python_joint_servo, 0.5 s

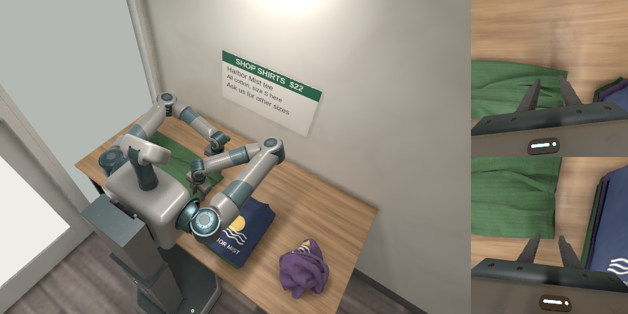R joints 96 9 -109 143 -105 72 -37, 296 -1 57, 0 8 -100, -12 -99 -8, 49. L joints 89 18 -99 114 -93 87 -77, 481 29 62, -1 10 -100, 10 -99 -10, 49. Torso joints 715. Base. Camera -244 -538 1319, 54 32 -78, 56 -83 4
right.servo_j([1.668, 0.149, -1.904, 2.498, -1.839, 1.250, -0.639])
right.gripper.move(0.049)
left.servo_j([1.561, 0.307, -1.726, 1.996, -1.626, 1.527, -1.342])
left.gripper.move(0.049)
torso.move(0.715)
base.move(0.000, 0.000, 0.000)

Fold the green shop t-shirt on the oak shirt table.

right.servo_j([1.654, 0.143, -1.932, 2.498, -1.873, 1.241, -0.732])
left.servo_j([1.543, 0.223, -1.746, 1.935, -1.652, 1.517, -1.440])
